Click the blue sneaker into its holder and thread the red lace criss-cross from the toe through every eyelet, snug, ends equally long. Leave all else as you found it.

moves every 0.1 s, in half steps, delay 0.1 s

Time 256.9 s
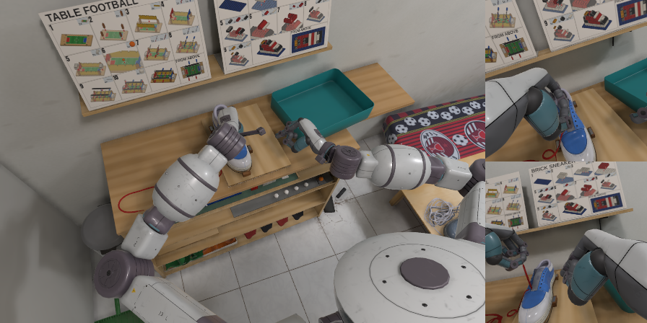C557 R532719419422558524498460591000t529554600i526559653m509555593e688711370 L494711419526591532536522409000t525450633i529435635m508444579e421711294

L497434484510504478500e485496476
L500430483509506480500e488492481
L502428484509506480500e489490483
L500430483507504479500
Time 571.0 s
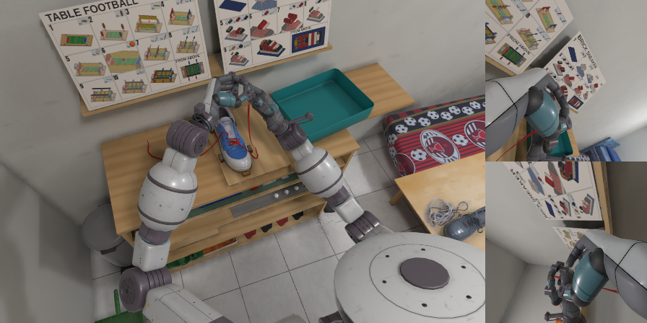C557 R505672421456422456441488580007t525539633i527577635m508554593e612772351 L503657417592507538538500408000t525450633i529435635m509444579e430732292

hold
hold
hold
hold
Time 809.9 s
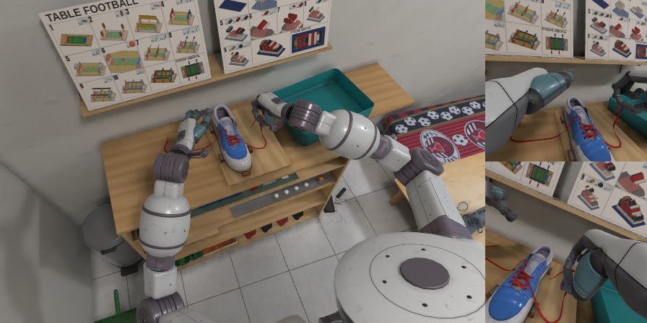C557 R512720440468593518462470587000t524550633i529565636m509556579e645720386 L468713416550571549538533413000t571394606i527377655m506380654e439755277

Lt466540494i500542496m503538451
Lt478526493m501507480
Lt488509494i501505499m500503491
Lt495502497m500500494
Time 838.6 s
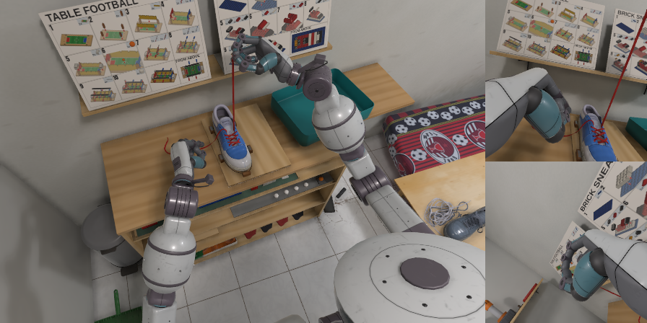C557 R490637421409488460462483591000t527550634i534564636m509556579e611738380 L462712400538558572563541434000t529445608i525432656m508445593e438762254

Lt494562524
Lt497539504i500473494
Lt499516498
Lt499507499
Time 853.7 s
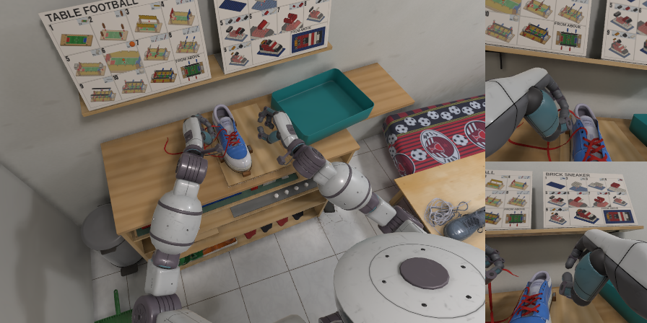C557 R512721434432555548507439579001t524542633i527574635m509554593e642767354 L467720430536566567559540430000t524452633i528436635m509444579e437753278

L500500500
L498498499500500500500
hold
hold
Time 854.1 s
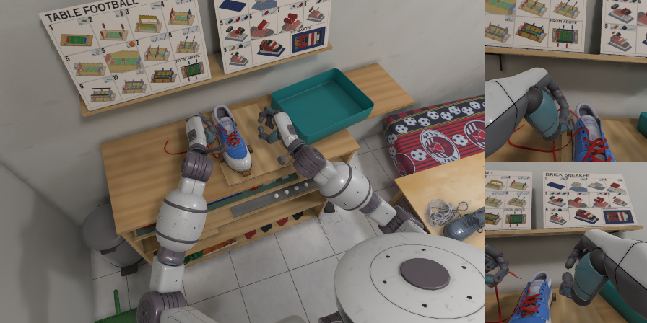C557 R513721433432555548507439579001t524542633i527574635m509554593e642767354 L467721431531567568559542431000t524452633i528436635m509444579e439754279

L502500501
hold
hold
L499500502
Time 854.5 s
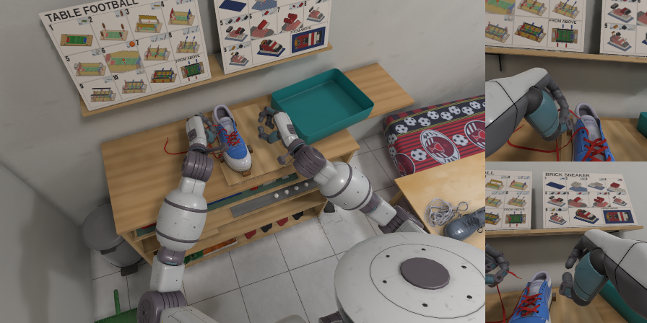C557 R513721434432555548507439579001t524542633i527574635m509554593e642767354 L467721432531567567559542431000t524452633i528436635m509444579e439754279

hold
hold
hold
hold
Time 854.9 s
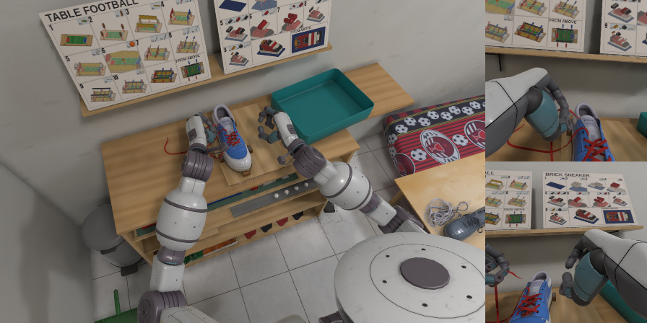C557 R513721434432555548507439579001t524542633i527574635m509554593e642767354 L467721432532567567559542431000t524452633i528436635m509444579e439754280

hold
hold
hold
hold
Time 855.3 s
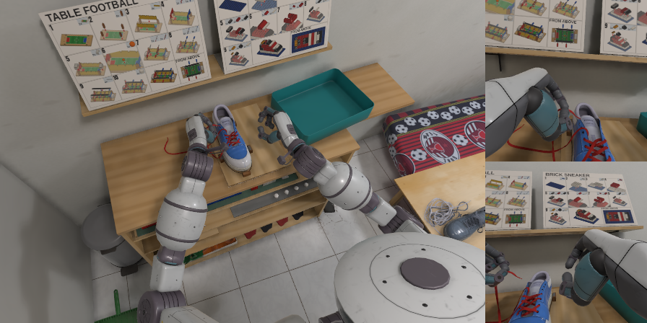C557 R513721434432555548507439579001t524542633i527574635m509554593e642767354 L467721432532567567559542431000t524452633i528436635m509444579e439754279

hold
hold
hold
Ri500500501
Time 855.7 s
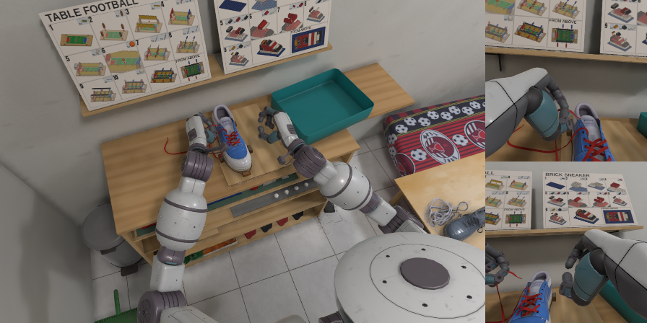C557 R513721434432555548507439579001t524542633i527574635m509554593e642767354 L467721432532567567559542431000t524452633i528436635m509444579e439754279

Rt512505503i499506503m499499505
Rt540523500i498542512m498511535
Rt555543487i503579502m495562561
Rt547559470i509584487m497617539
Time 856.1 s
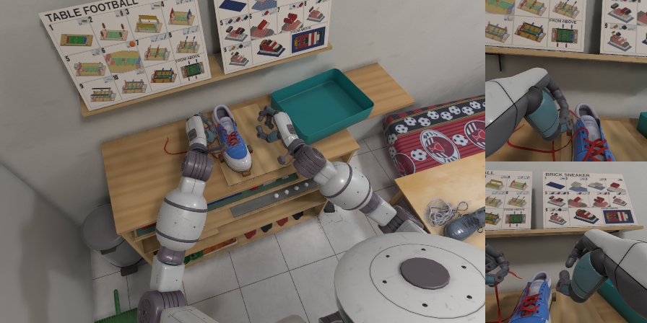C557 R513721434432555548507439579001t539548637i525585641m508553603e642767354 L467721432532567567559542431000t524452633i528436635m509444579e439754279

Rt517563458i510560474m500616501
Rt495546467i509527480m502572476
Rt491525478
Rt494506496i499492509m500499501
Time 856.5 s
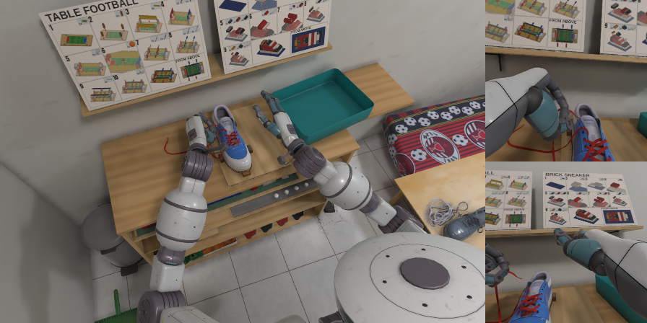C557 R513721434432555548507439579037t584618597i535673624m506677637e642767354 L467721432532567567559542431000t524452633i528436635m509444579e439754279

Rt497485510i490455531m499455521
Rt487466519i489415535m500396507
Rt472450514i493405520m502385463
Rt458444497i499429502m503423441
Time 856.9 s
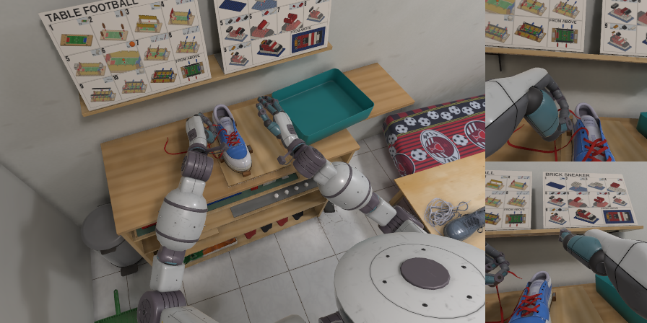C557 R513721434432555548507439579000t573611603i527632652m505632654e642767354 L467721432532567567559542431000t524452633i528436635m509444579e439754279

Rt468462493i500464495m502473454
Rt483480495i501485496
Rt493497496i501494498m500499494
Rt498498497i501497499
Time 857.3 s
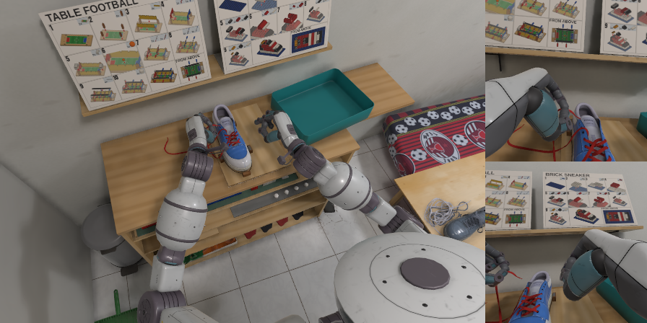C557 R513721434432555548507439579000t534557603i525563655m508555596e642767354 L467721432532567567559542431000t524452633i528436635m509444579e439754279

Rt498498499i500498500
R487502506500496494500t498498498 L501502498
R457504519502486477500t498499499 L501508498503502499500
R432504529502476465500e490416586 L501514498504504499500
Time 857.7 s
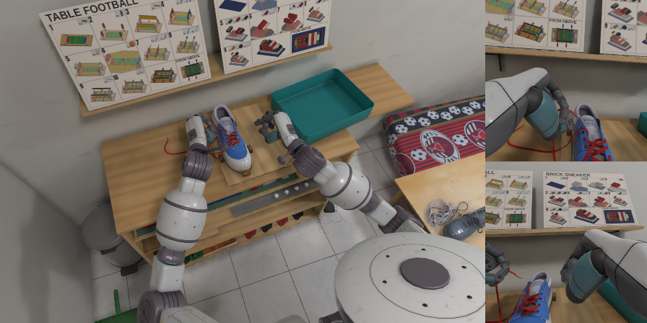C557 R512721434432556547505439579000t531555601i526560654m508554593e642766355 L468721432532567567559542431000t524452633i528436635m509444579e439754279

R422506534500470458500 L499518497506504500500
R423508532500470458500 L499518496506504500500
R423506532500470458500 L501516496507504498500
R428508529500472460500 L501514496507504498500
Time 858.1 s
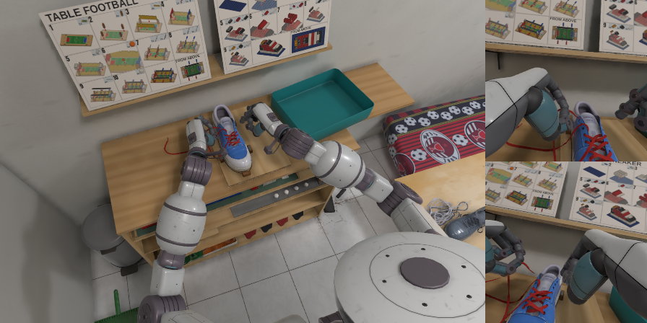C557 R497723440442573536474441576000t530555600i526560654m508554593e637748373 L468724431533564569557545431000t524452633i528436635m509444579e439756276

R442514526501476468500 L501516496506504500500
R460524517499484478500 L501516496506504500500
R481534512500492489500 L501516496507504498500
R493532508e498502499 L501514496504504499500
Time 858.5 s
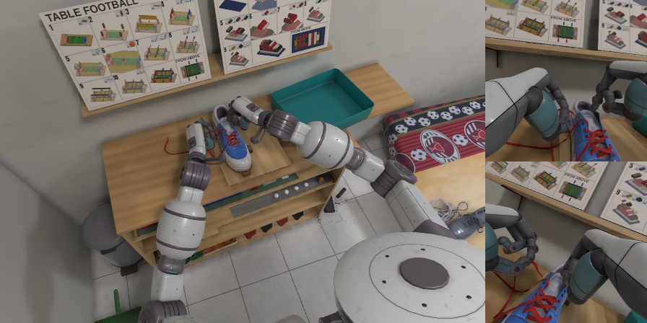C557 R486727445456585528449450570000t530555600i526560654m508554593e629733383 L468727431535561571555548432000t524452633i528436635m509444579e440758273

R499522504
L500500500502500501500
hold
hold
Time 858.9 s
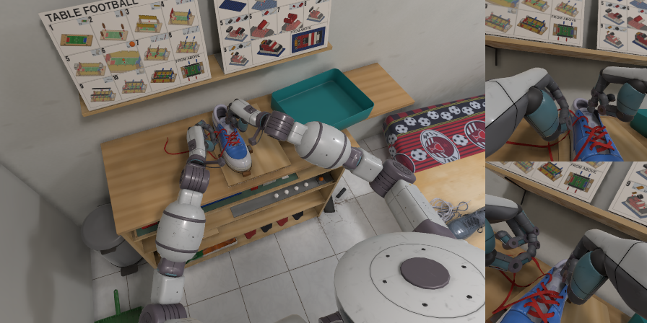C557 R485732446456586528447451569000t530555600i526560654m508554593e628733383 L468729430537559572554549432000t524452633i528436635m509444579e440759271

hold
hold
R498500499
hold
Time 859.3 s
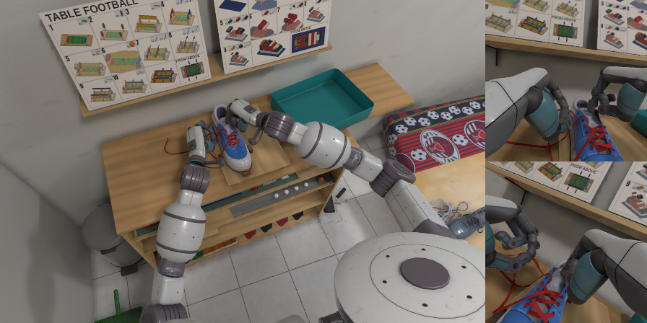C557 R485732446456586528447451569000t530555600i526560654m508554593e628733383 L468729430536559572554549432000t524452633i528436635m509444579e440759271

hold
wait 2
R499508502 L501500503
R497516503 L503502503
R496522505 L502504505
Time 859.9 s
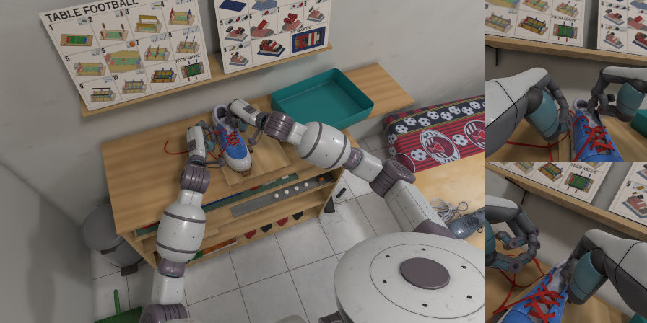C557 R484732446456586528447451569000t530555600i526560654m508554593e628734383 L468729430536559572554549432000t524452633i528436635m509444579e440759271

R496522505 L502504505e497496501
R499522504 L502502505e497496503
R499520504 L503502503
hold
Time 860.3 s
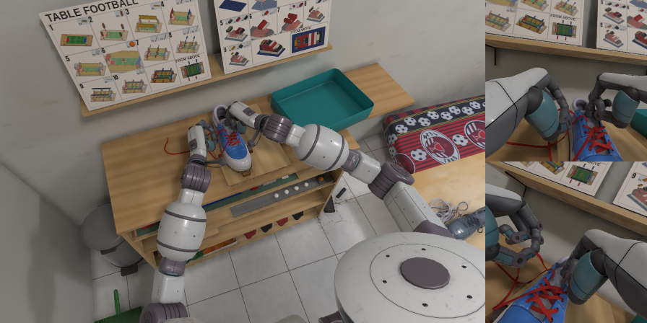C557 R484736447456586528447451569000t530555600i526560654m508554593e627736382 L469730431536559572554549432000t524452633i528436635m509444579e440759272

R499508502
hold
Rt499499500
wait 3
L501504504
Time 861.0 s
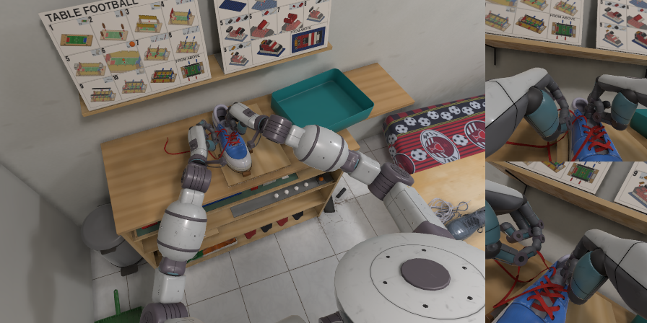C557 R484737447456586528447451569000t530555599i526560654m508554593e627736382 L469730431536559572554549432000t524452633i528436635m509444579e441759272

Rt499499501 L504506506
L506508506
L508508507
L506508506
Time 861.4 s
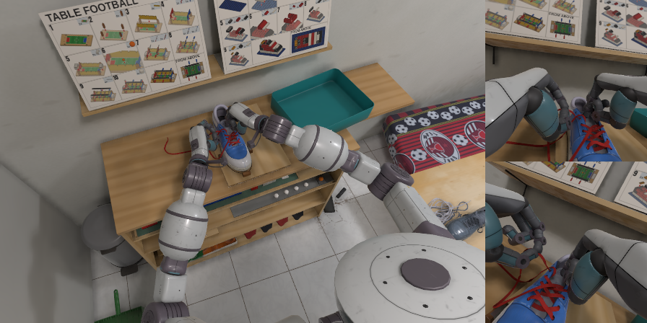C557 R484737447457586528447451569000t530555599i526560654m508554593e627736382 L470731432536559572554549432000t524452633i528436635m509444579e441760272

L507506505
L505506504
L505506504
L503506503
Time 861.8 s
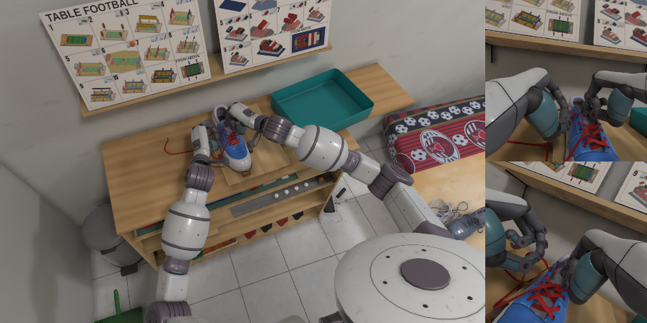C557 R484737447457586528447451569000t530555599i526560654m508554593e627736382 L471732433536559572554549432000t524452633i528436635m509444579e443761273

Rt500498501 L503504503
hold
hold
R499508502 L500502500
hold
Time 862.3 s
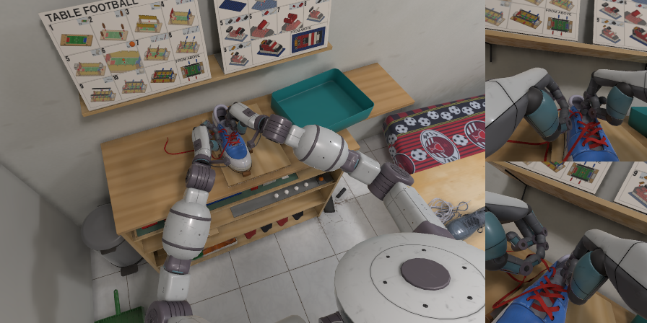C557 R484737447457586528447451569000t530555600i526560654m508554593e627736382 L472733433536559572554549432000t524452633i528436635m509444579e444761273

hold
Rt499499501
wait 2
L499504502499500497500
L501508503497502497500
L502510505495502496500
L502510505495500496500
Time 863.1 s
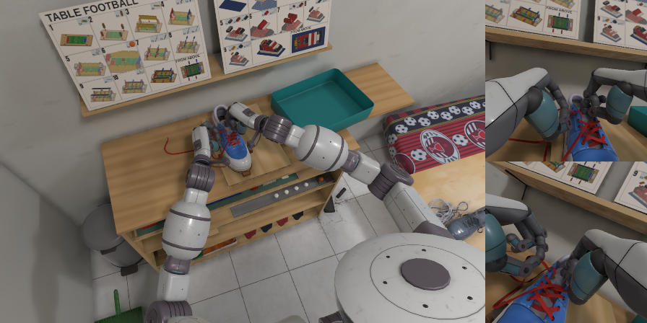C557 R484737447457586528447451569000t530555600i526560654m508554593e627736382 L472734433538559571555548431000t524452633i528436635m509444579e443761273

L502510505495500496500
L502510505494500498500
L504508506494502498500
L506510506495502496500
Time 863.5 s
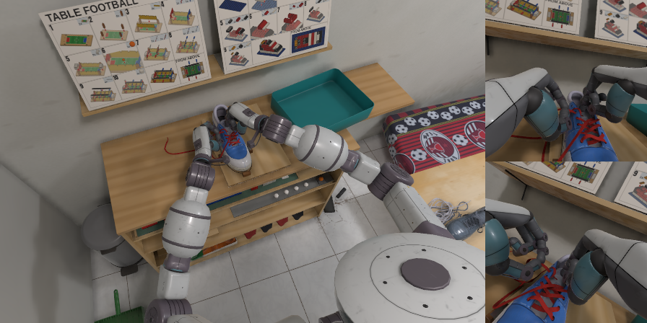C557 R484737447457586528447451569000t530555600i526560654m508554593e627736382 L473735434539561569556544429000t524452633i528436635m509444579e443761274

L504510508495500496500
L506508508495500496500
L506506506495500496500
L506504506495500496500
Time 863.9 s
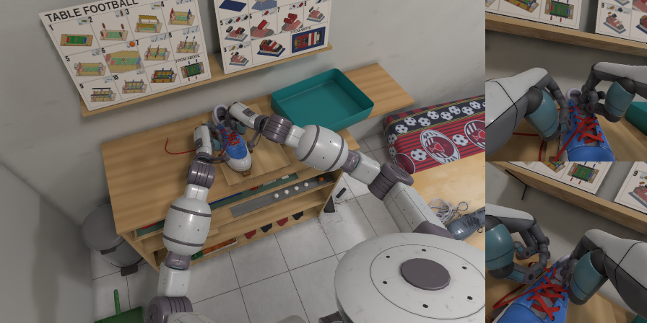C557 R484737447457586528447451569000t530555600i526560654m508554593e627736382 L474737435542562567556540428000t524452633i528436635m509444579e443760276

L504502506
hold
hold
hold
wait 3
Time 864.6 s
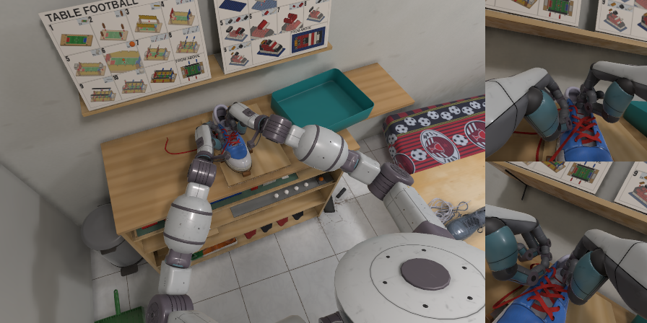C557 R484737447457586528447451569000t530555600i526560654m508554593e627736382 L475737436542563566557538427000t524452633i528436635m509444579e444760278

L497502501
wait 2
L500502500
hold
R500502500
R500496500
R501492498
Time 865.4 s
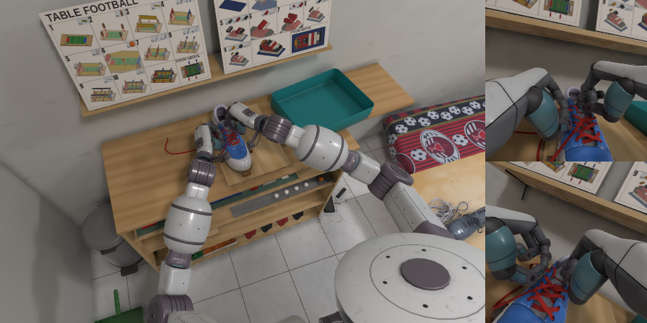C557 R484737447457586528447451569000t529555600i526560654m508554593e627736382 L475737436542563566557538427000t524452633i528436635m509444579e444760277

R501486496
R502484494t500501500
R501484496t501501499
R503482497
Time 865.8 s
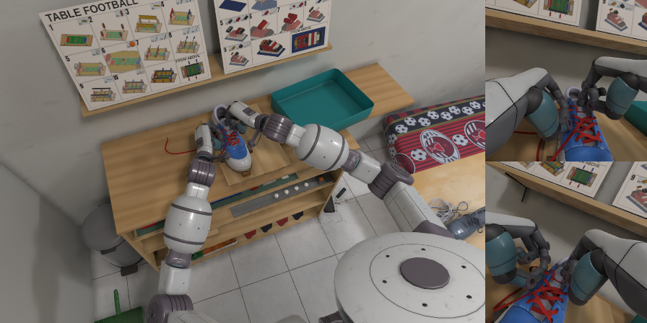C557 R484735446456586528447451569000t529554600i526560654m508554593e627735382 L475737436542563565557538427000t524452633i528436635m509444579e444760277

R504474495e506482508
R508462494
R517454495
R540464502
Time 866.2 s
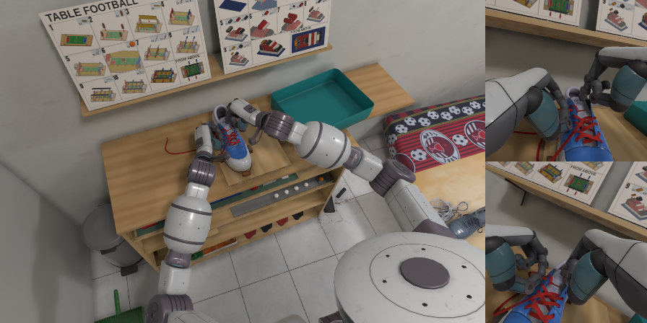C557 R485729446456585528448450569000t530555600i526560654m508554593e628732384 L475737436542563566557538427000t524452633i528436635m509444579e444760277

R565482508
R569500503502508511500
R557512495506520525500e553560459
R537524479509530535500e532590441
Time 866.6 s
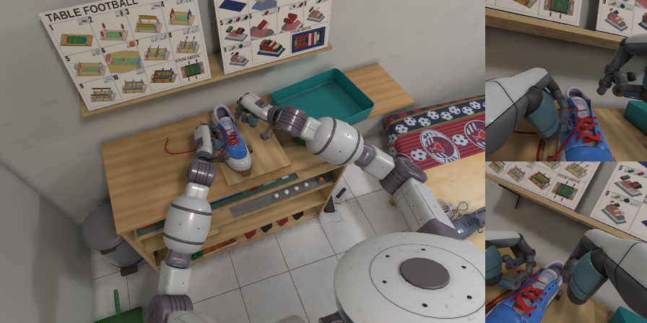C557 R496724446455584530451449570000t530555600i526560654m508554593e638732382 L475737436542563565557538427000t524452633i528436635m509444579e444760277

R522528469512536543500e501620420
R515532465513538547500
R513534464513540547500
R515534465515542548500
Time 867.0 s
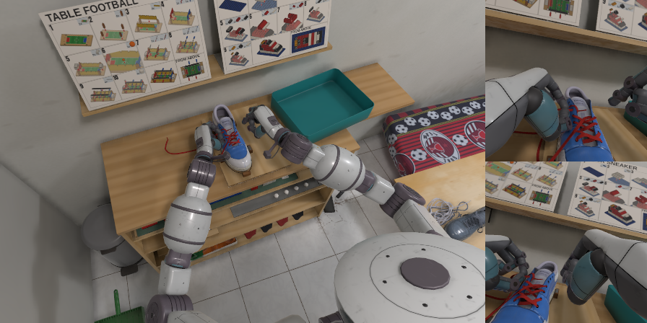C557 R501729442442566547484434574000t530555600i526560654m508554593e640755367 L475738436542563565557538427000t524452633i528436635m509444579e444760277

R513536464515542548500e415632351
R509526474512532536500e432586386
R502512488e463538444
hold
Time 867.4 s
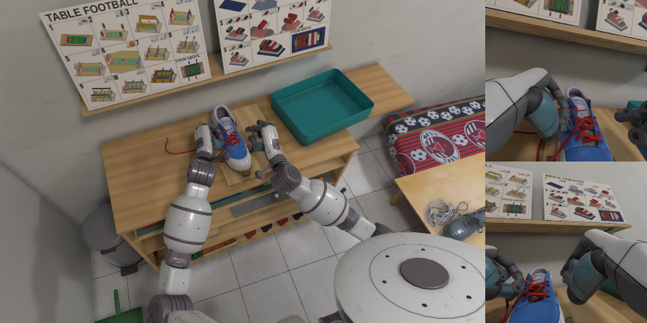C557 R504734436440543567524429567000t530555600i526560654m508554593e627780341 L475737436542563565557538427000t524452633i528436635m509444579e444760277

hold
hold
L500500500
R499500497
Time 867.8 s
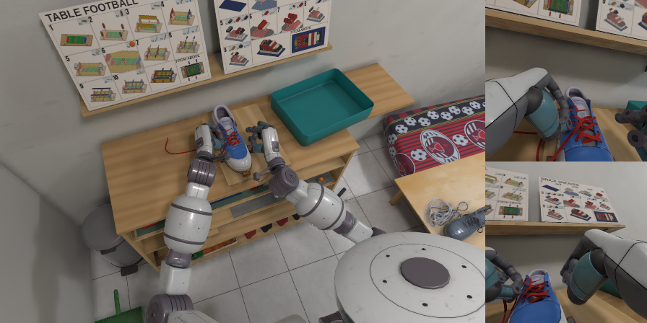C557 R504734436440541569526429565000t530555600i526560654m508554593e625781339 L475737436542563565557538427000t524452633i528436635m509444579e444760277

hold
hold
R498500499
Lt501492496i501507495m500501502
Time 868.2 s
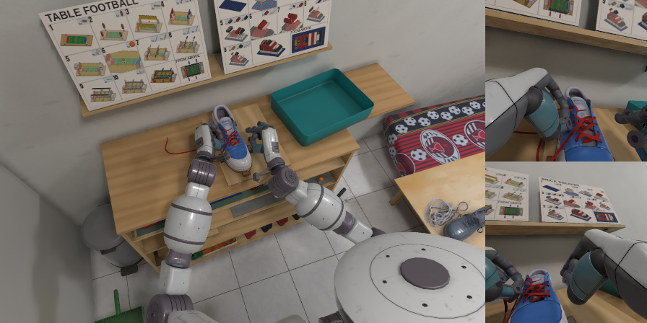C557 R504734435440541569527429565000t530555600i526560654m508554593e625781339 L475738436542563565557538427000t524452633i528436635m509444579e444760277

Lt500499498i500498498m500501506
Lt500505500i499491500m500501508
Lt500507500i499490500m500501510
Lt501508501i499490501
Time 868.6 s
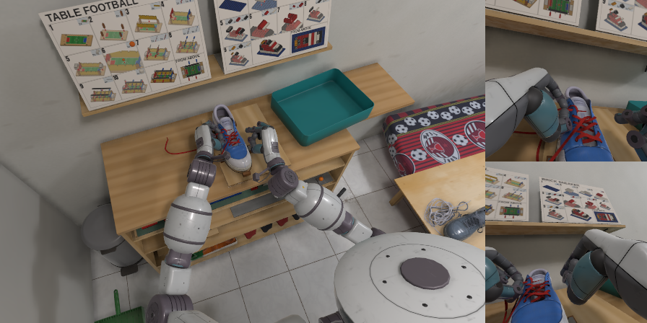C557 R504734435440541569527429565000t530555600i526560654m508554593e625781338 L475737436542563565557538427000t524454633i527431635m509445586e444760277

Lt500504500i499495500m500501505
Lt500501500i500499500m500500503
Li500501500
hold
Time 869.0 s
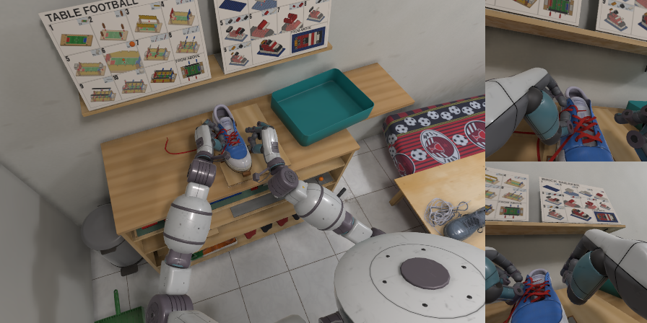C557 R504734435440541569527429565000t530555600i526560654m508554593e625781339 L475737436542563565557538427003t524459633i527424635m509446592e444760277

hold
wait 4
L498492495
L493482489
L495476490494502506500t500499499i500501499
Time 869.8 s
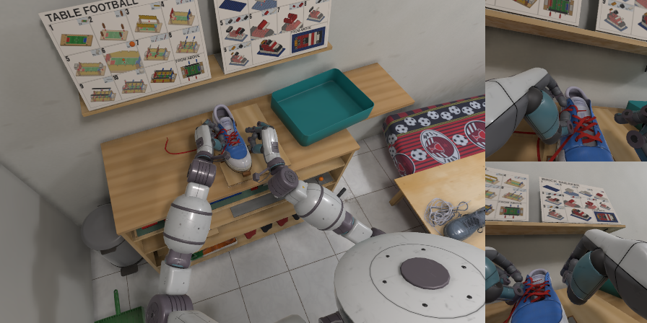C557 R504734435440541569527429565000t530555600i526560654m508554593e625781338 L475737436542563565557538427003t524459633i527425635m509446593e444760277

L501478496482504515500t499500500i500501500
L505480504472506524500t500499500e459432543
L506482506468506529500t501496499i501504499m500500497
L506482506468506531500t501493497i501507497m500501496
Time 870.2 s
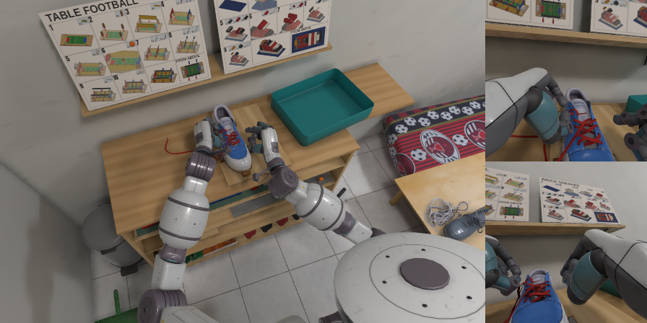C557 R504734435440541569527429565000t530555600i526560654m508554593e625781338 L474733434537573557552535422002t524458633i527425635m509446593e438751281

R500500500 L508484507466506530500t500500501i500500501m500500501
L510484508465506532500i499497501
L512486508465508532500i499496502
L512486508466508530500t500502500
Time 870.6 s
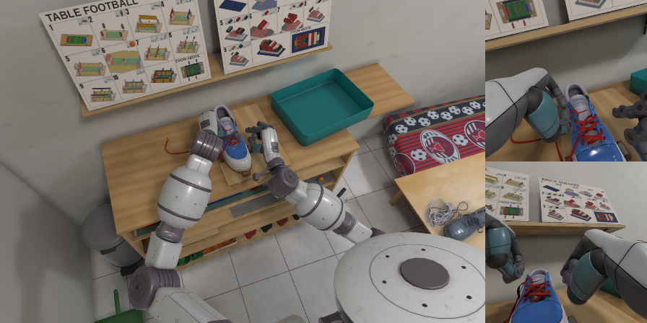C557 R504734435440541569527429565000t530555600i526560654m508554593e625781339 L475731435521591537541526413000t524456633i527428635m509446592e435737295

L509486510466506530500e511428570
L508490507475504523500
hold
L501500498
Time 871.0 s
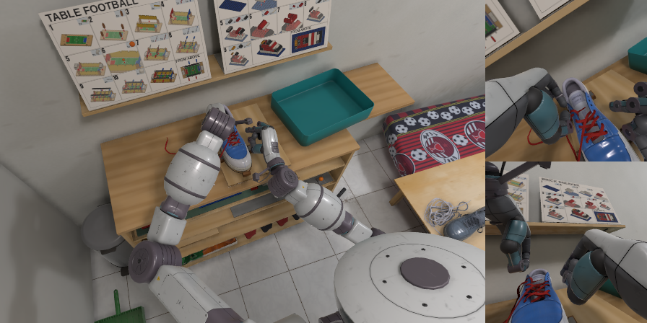C557 R504734435440541569527429565000t530555600i526560654m508554593e625781338 L477729436503599515533513407001t524458633i527426636m509446593e437724308

hold
hold
hold
hold
